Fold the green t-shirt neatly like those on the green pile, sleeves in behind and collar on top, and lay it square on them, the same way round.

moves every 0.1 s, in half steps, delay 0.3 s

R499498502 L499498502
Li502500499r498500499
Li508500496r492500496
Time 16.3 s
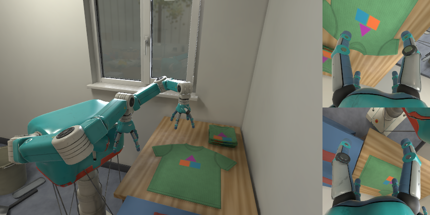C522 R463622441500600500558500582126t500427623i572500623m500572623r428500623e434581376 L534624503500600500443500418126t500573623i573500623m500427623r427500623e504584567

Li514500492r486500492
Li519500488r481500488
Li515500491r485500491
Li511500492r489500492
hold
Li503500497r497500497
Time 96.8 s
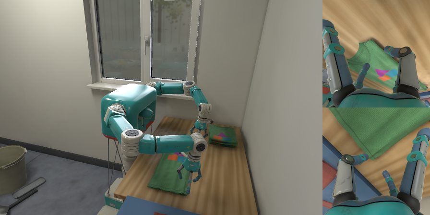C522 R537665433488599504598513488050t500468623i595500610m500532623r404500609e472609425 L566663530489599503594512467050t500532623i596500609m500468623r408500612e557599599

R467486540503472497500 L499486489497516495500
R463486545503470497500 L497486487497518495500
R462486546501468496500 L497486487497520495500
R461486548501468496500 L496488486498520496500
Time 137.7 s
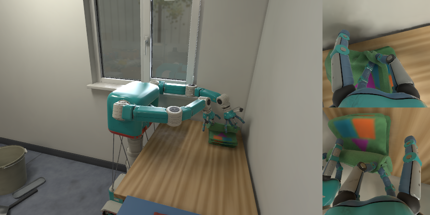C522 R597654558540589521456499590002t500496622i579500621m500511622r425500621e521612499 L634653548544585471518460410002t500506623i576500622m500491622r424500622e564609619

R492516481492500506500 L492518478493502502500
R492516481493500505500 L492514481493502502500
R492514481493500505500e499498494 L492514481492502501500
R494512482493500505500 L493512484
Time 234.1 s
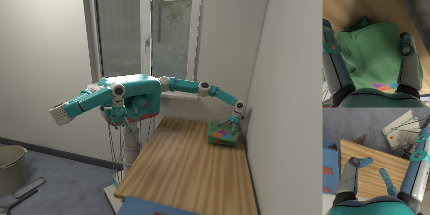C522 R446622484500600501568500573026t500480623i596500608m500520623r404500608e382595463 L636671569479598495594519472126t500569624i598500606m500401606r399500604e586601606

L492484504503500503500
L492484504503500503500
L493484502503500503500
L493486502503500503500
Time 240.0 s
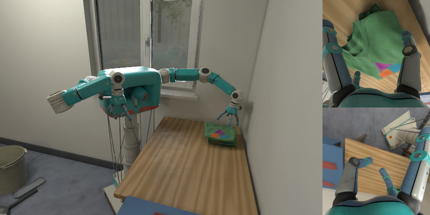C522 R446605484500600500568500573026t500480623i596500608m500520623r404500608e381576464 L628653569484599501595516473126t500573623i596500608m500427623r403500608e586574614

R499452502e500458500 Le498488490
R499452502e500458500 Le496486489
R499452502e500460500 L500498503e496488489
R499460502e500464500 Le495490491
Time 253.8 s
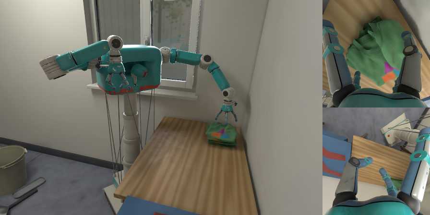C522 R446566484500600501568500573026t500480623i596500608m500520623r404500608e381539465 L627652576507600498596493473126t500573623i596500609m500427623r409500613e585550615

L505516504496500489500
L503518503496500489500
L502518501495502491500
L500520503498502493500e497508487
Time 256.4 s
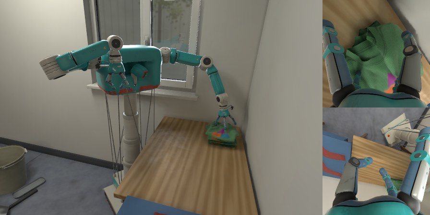C522 R446566484500600500568500573026t500480623i596500608m500520623r404500608e381539465 L627663577523597492593476473126t500573623i596500609m500431624r409500613e585553613

L476502504m500493497e501496508
L478502505500498500500m500492497
L479502506
L481502505500500500500m500493497
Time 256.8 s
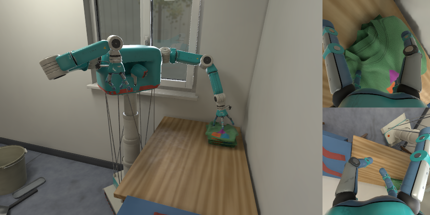C522 R446566484500600500568500573026t500480623i596500608m500520623r404500608e381539465 L623663577522597492593476473126t500573623i596500609m500431625r409500613e585551613

L482502503m500493497
L485500503
L487500503500500500500
L490500502
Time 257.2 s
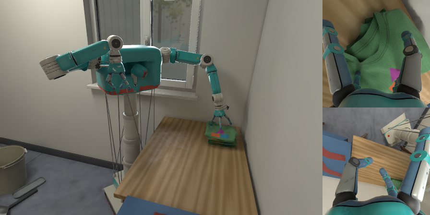C522 R446566484500600501568500573026t500480623i596500608m500520623r404500608e381539465 L619663578522597492594477473126t500573623i596500609m500428624r409500613e585549614

hold
hold
hold
hold
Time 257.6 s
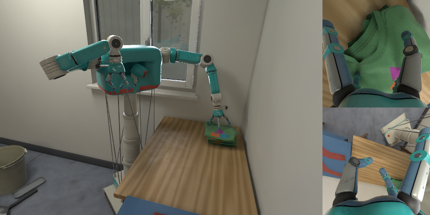C522 R446566484500600500568500573026t500480623i596500608m500520623r404500608e381539465 L616663578521597493594477473126t500573623i596500609m500426623r409500613e585549614

Lm500496498
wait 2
L496500502m500497499
hold
L493500502499500502500
L489500504e501508511
L488500505500500500500m500497498e500504516
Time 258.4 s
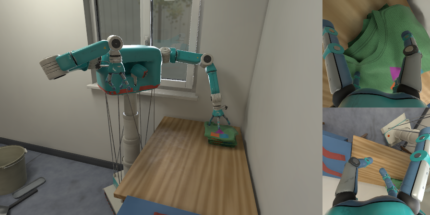C522 R446566484500600500568500573026t500480623i596500608m500520623r404500608e381539465 L616663578522597492594477473126t500573623i596500609m500426623r409500613e585549614

L486500504e501508508
L486502504m500497498
L489500504500500500500
L490500502
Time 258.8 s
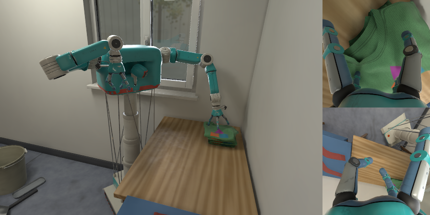C522 R446566484500600500568500573026t500480623i596500608m500520623r404500608e381539465 L614663578521598492594478473126t500573623i596500609m500427623r409500613e586549616

L493500502
L496500502500500500500
hold
hold
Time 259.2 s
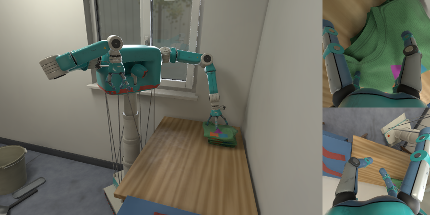C522 R446566484500600500568500573026t500480623i596500608m500520623r404500608e381539465 L612663579520598493594479473126t500573623i596500609m500428623r409500613e586549617

Lm500496499
hold
L499498502m500496499
L500496503
L500494503500500500500
L500492503
L502488501499500502500
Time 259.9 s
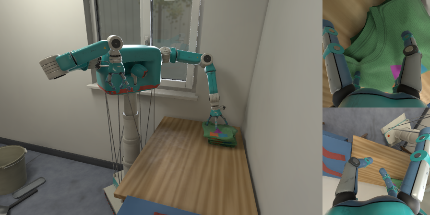C522 R446566484500600500568500573026t500480623i596500608m500520623r404500608e381539465 L612663579520598493594479473126t500573623i596500609m500427623r409500613e586549617

L502484501500500503500
L501478498m500501500
L503472497502500504500m500502501
L505464497502500507500m500503501
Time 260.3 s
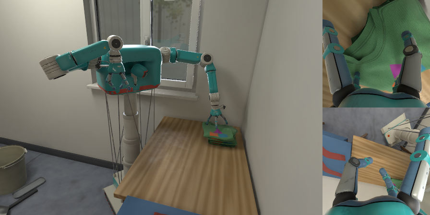C522 R446566484500600501568500573026t500480623i596500608m500520623r404500608e381539465 L612662579519598493594480473126t500573623i596500609m500425622r409500613e586548618

L510462498504500508500
L515470494502500510500
L522482489504500511500
L531490484504500511500
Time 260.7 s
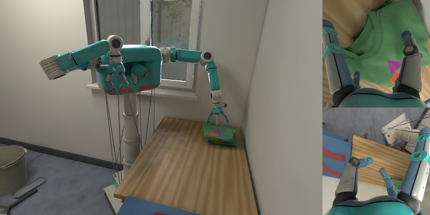C522 R446566484500600501568500573026t500480623i596500608m500520623r404500608e381539465 L613656578516599494595483473126t500573623i596500609m500426623r409500613e586544619

L541494479504500514500
L542494478503500513500
L539496481502500510500
L533500486502500507500
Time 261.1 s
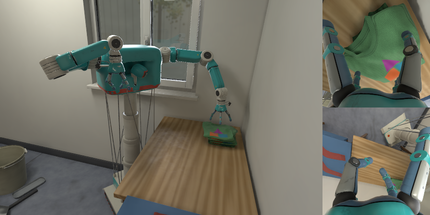C522 R446566484500600500568500573026t500480623i596500608m500520623r404500608e381539465 L618652576508600497596492472126t500573623i596500609m500427623r409500613e586545619

L526504488501500506500
L523506491501500506500
L519508492
L514510496499500502500
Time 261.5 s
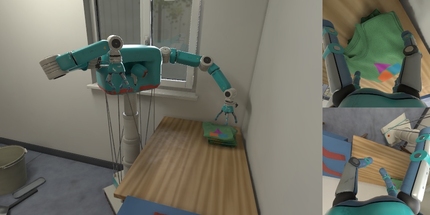C522 R446566484500600500568500573026t500480623i596500608m500520623r404500608e381539465 L626652571499600498596501472126t500573623i596500609m500427623r409500613e584554612

L511508496499500502500
L510506498
L507504498
L503502500500500500500
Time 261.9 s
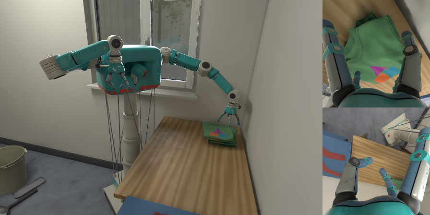C522 R446566484500600500568500573026t500480623i596500608m500520623r404500608e381539465 L630654569496600498596504472126t500573623i596500609m500427623r409500613e581563605

hold
hold
hold
L499496502
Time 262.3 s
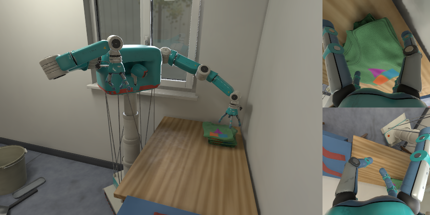C522 R446566484500600500568500573026t500480623i596500608m500520623r404500608e381539465 L632656569495600498596505472126t500573623i596500609m500427623r409500613e578568600

R499502502 Le506498502
R499508502e500512500 Le508498506
R499512502e500518500 Le511496512
R499516502e500520500 Le514494514
R497520503e500524500 Le514494514
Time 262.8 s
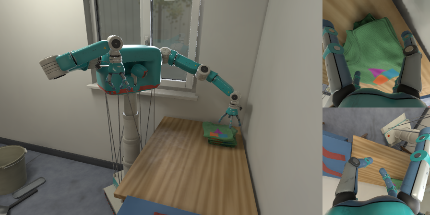C522 R446567484500600500568500573026t500480623i596500608m500520623r404500608e381539465 L632656569495600498596505472126t500573623i596500609m500427623r409500613e579568600

R497524503e500528500 Le516496516
R499528502e500532500 Le514498517
R499532502e500534500 L500494500e513502516
R499534502e500538500 L500494500e511502515
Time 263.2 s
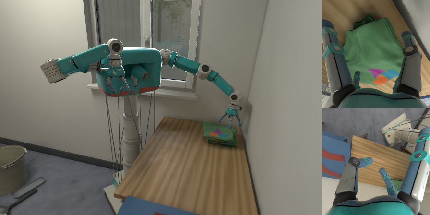C522 R446572484500600500568500573026t500480623i596500608m500520623r404500608e381545465 L632656569495600498596504472126t500573623i596500609m500427623r409500613e582566604

R499536502e500540500 Le509504515
R499538502e498538499 Le508506512
R499540502e497538500 Le507506511
R499538502e498538499 Le505508512
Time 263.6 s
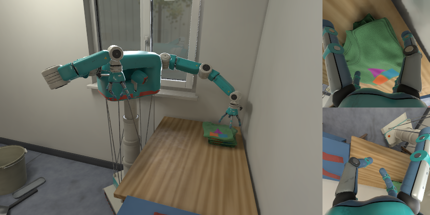C522 R446579484500600500568500573026t500480623i596500608m500520623r404500608e381551465 L632656569495600498596504472126t500573623i596500609m500427623r409500613e584566607

R499534502e500538500 Le505510512
R499530502e500536500 Le505510509
R499534502e500538500 L499498502e505512509
R499536502e500540500 L499498502e504514511
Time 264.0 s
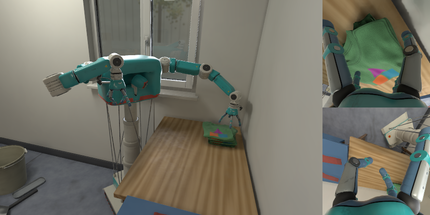C522 R446588484500600501568500573026t500480623i596500608m500520623r404500608e381560465 L632656569495600498596504472126t500573623i596500609m500427623r409500613e585568610

R500534503e501536498 Le502514510
R500532503e501536498 L499498502499498502500e501514508
R499530502e501536498 L499498502e501516508
R499526502e501536498 Le501518511
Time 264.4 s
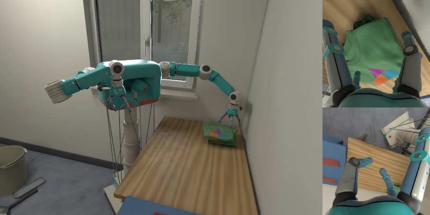C522 R446596484500600500568500573026t500480623i596500608m500520623r404500608e381568464 L632656569495600498596504472126t500573623i596500609m500427623r409500613e586570613

R499522502e501530498 Le502516507
R499518502e500524500 L499498502e501512506
R499514502e500518500 Le502510501
R499512502e500512500
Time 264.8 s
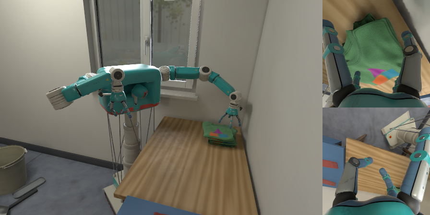C522 R446603484500600501568500573026t500480623i596500608m500520623r404500608e382576464 L632656569494600498596505473126t500573623i596500609m500427623r409500613e586573615

R499506502e500508500
hold
hold
L500504500
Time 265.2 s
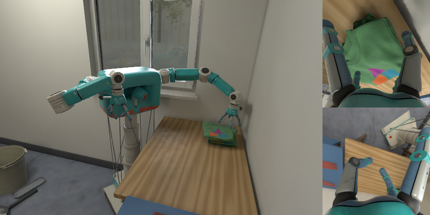C522 R446607484500600501568500573026t500480623i596500608m500520623r404500608e382580464 L632656569494600498596505473126t500573623i596500609m500427623r409500613e586575616

L502508501499500502500
L502510501497500503500
L502514501496500505500
L502518501496500505500
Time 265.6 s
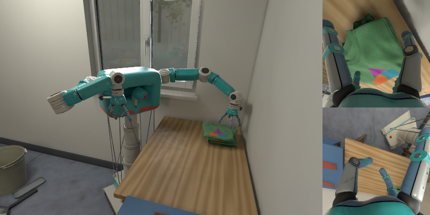C522 R446607484500600500568500573026t500480623i596500608m500520623r404500608e382581464 L632656569494600498596505473126t500573623i596500609m500427623r409500613e586575616

L503522500495500503500
L502524501495500503500
L500524500496500505500
L500522500497500503500
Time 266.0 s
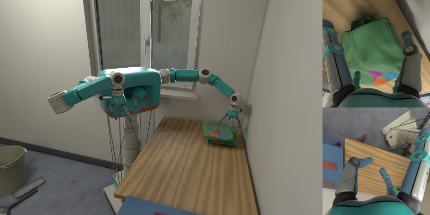C522 R446607484500600500568500573026t500480623i596500608m500520623r404500608e382581464 L633660569491600495596507473126t500573623i596500609m500427623r409500613e586579615

L499518502496500502500
L499516502
L500512503
L499508502
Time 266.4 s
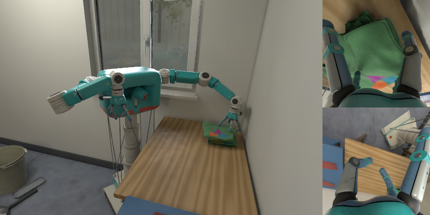C522 R446607484500600501568500573026t500480623i596500608m500520623r404500608e382581464 L633665568488599492596509472126t500573623i596500609m500427623r409500613e586584613

L499504502
L499502502
hold
hold
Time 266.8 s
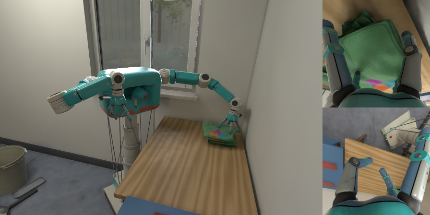C522 R446607484500600501568500573026t500480623i596500608m500520623r404500608e382581464 L633669568488599491596509472126t500573623i596500609m500427623r409500613e586586612

Lt500495500m500505500r495500495
Lt500487500m500513500
Lt500487500
Lt500489500m500514501
Lt500493500m500514501
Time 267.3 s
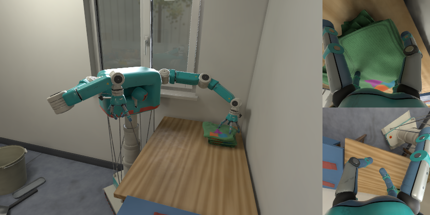C522 R446607484500600500568500573026t500480623i596500608m500520623r404500608e382581464 L633669568487599491596510472126t500570623i596500609m500428623r408500613e586586612

L499498502t500495500m500515501
L497496503t500496500m500515501
L496496502t500496500m500515501
L495496503500500497500t500495500m500514501
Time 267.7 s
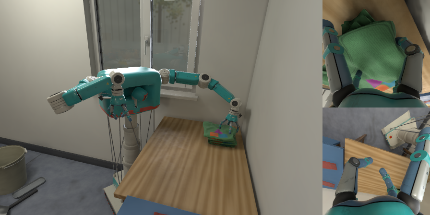C522 R446607484500600500568500573026t500480623i596500608m500520623r404500608e382581464 L633669569487599491596510472105t500557623i596500609m500438622r408500612e586586612

L495496503498500496500t500494500m500514501
L495496503497500495500t500493500m500513500
L493496502t500493500m500512500
L493498502499500494500t500493500m500499500
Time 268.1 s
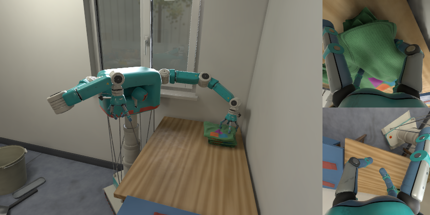C522 R446607484500600501568500573026t500480623i596500608m500520623r404500608e382581464 L631668569488599491596509472090t500552623i596500609m500448623r408500612e586585614

L492500504t500492500
L489500504t500494500i499500501m500514499r497500497
L486500504t500484498i497500503m500530494r499500500
L486500504t500475494i494500505m500541487r502500502
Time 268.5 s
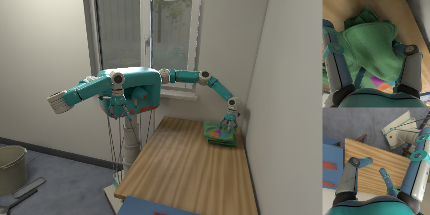C522 R446607484500600501568500573026t500480623i596500608m500520623r404500608e382581464 L630668569492599490596505472081t500548623i596500609m500453623r408500612e586582617

L486502504t500472492i494500505m500535486r504500503
L488500505500500503500t500476492i494500504m500526489r505500504
L488498505t500483495i495500504m500516495r505500504
L488498505500500503500t500488497i494500504r505500503
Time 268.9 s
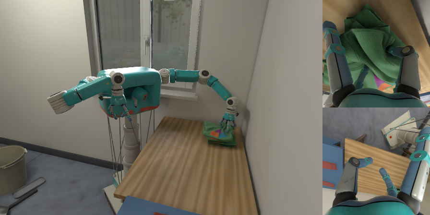C522 R446607484500600501568500573026t500480623i596500608m500520623r404500608e382581464 L628668570492599490596505472036t500531621i592500612m500482617r408500613e586580619

L489496504t500488496i494500504m500513496r503500502
L489498504500500503500t500485494i496500503m500515493r502500501
L489498504502500504500t500484493i496500502m500516492r503500502
L488500505t500483492
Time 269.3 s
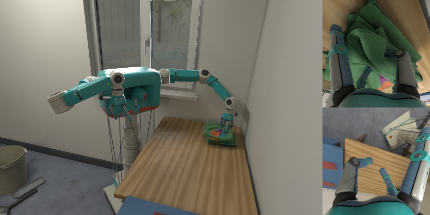C522 R446607484500600500568500573026t500480623i596500608m500520623r404500608e382581464 L626668571490599490596507472010t500518619i586500617m500494614r415500617e586580621

L486500504500500503500i499500500m500516491r503500502
L486500504t500482492i497500502m500517491
L486502504t500487495i495500502m500510496
L486502504t500491497i496500502m500506499
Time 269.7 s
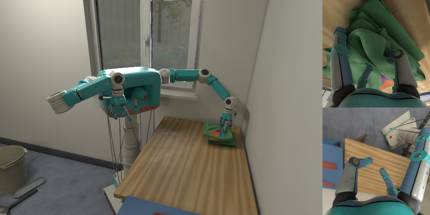C522 R446607484500600501568500573026t500480623i596500608m500520623r404500608e382581464 L624667571488599491596509472008t500518621i582500619m500496616r417500619e586579622

L486504504t500493497m500504499
L489504504t500495498i497500501m500502500r499500499
Lt500496499i499500500m500501500r498500499
Lt500497499i503500498m500500501r497500498
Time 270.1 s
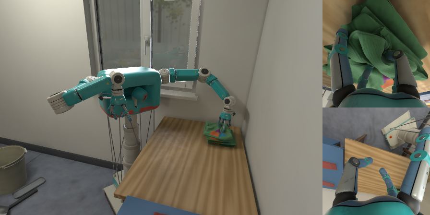C522 R446607484500600500568500573026t500480623i596500608m500520623r404500608e382581464 L622667572488599491596509472011t500518622i579500621m500494620r419500620e586578623

Lt500498500i506500497m500500501r496500497
Lt500499500i508500496m500499500r493500495
Li508500495r491500494
Li507500495m500499500r491500493
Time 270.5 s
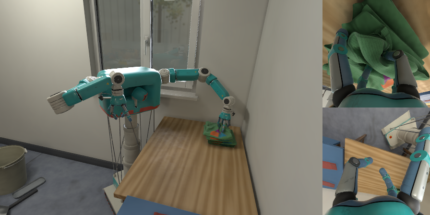C522 R446607484500600501568500573026t500480623i596500608m500520623r404500608e382581464 L621667572488599491596509472014t500518622i580500619m500490622r417500619e586577624

Li506500496r494500495
Lt500499500i505500496r495500496
Li504500497r495500496
Li503500498
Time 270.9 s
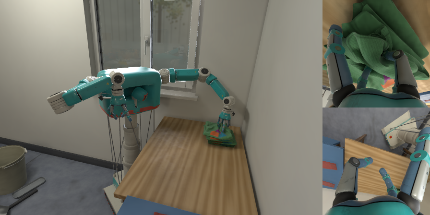C522 R446607484500600500568500573026t500480623i596500608m500520623r404500608e382581464 L621667572488599491596509472016t500519623i588500615m500489622r411500614e586577624

Lr497500497
Li501500499
L499504502t500500501m500499501r498500498
L504500501t500508501i501500499m500489502
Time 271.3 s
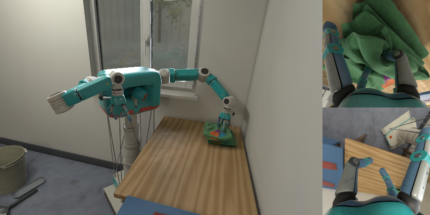C522 R446607484500600500568500573026t500480623i596500608m500520623r404500608e382581464 L621667572488599491596509472016t500519623i594500611m500489622r406500611e586577624

L511496499t500520501i502500498m500474502
L517494496t500525501i502500498m500467501
L519494492t500523499i502500498m500470499
L519494495t500518498m500476497r497500497
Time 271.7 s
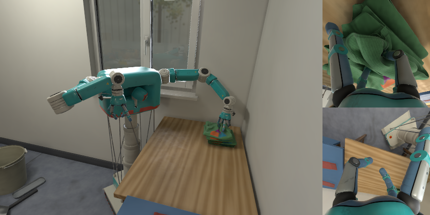C522 R446607484500600500568500573026t500480623i596500608m500520623r404500608e382581464 L622667572488599491596509472023t500522623i592500613m500485623r407500612e586577624

L517496496t500507499m500489498
L513496497t500501500m500498500
L507496498t500497501
Lm500503501
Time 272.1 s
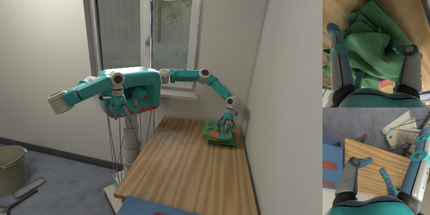C522 R446607484500600501568500573026t500480623i596500608m500520623r404500608e382581464 L626666571487599491596510472084t500549623i590500614m500452623r407500611e586579621

hold
Lt500499500
hold
L502496501t500506500m500494500
L504496501t500508500m500492500
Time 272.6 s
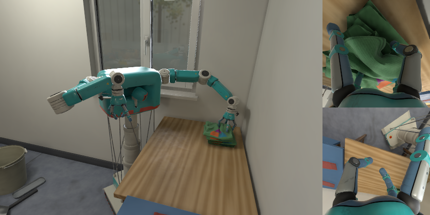C522 R446607484500600500568500573026t500480623i596500608m500520623r404500608e382581464 L627666570487599491596510472080t500547623i590500614m500453623r407500612e586581619

L507496498501500498500
L507498501
L507498504
L506498508
L504498511501500498500
